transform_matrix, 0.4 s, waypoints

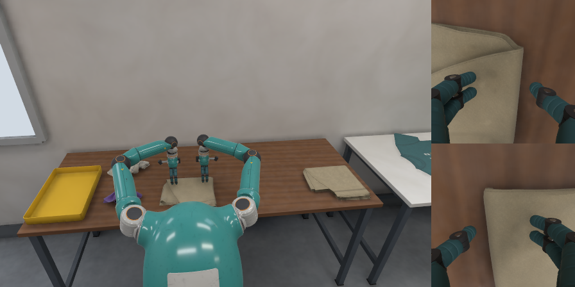R 572 -95 848, -7 0 -100, -100 1 7, 72, tips 0 -45 145, 12 43 147, -12 44 147. L 570 83 849, -7 0 -100, 100 -1 -7, 71, tips 0 45 146, 12 -44 147, -12 -44 147. Base. Camera -751 -11 1877, 85 -10 -52, -11 -99 0
right matrix: -0.015 -0.997 -0.071 0.572 -1.000 0.015 0.000 -0.095 0.001 0.071 -0.997 0.848; gripper: 0.072; thumb: 0.000 -0.045 0.145; index: 0.012 0.043 0.147; middle: -0.012 0.044 0.147
left matrix: 0.007 0.998 -0.067 0.570 1.000 -0.007 -0.003 0.083 -0.004 -0.067 -0.998 0.849; gripper: 0.071; thumb: 0.000 0.045 0.146; index: 0.012 -0.044 0.147; middle: -0.012 -0.044 0.147
base: 0.000 0.000 0.000

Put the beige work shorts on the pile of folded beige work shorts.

right matrix: -0.015 -0.996 -0.083 0.570 -1.000 0.015 0.002 -0.095 0.000 0.083 -0.997 0.823; index: 0.012 0.044 0.147
left matrix: 0.007 0.997 -0.074 0.568 1.000 -0.007 -0.009 0.082 -0.009 -0.074 -0.997 0.824; gripper: 0.072; thumb: 0.000 0.044 0.146
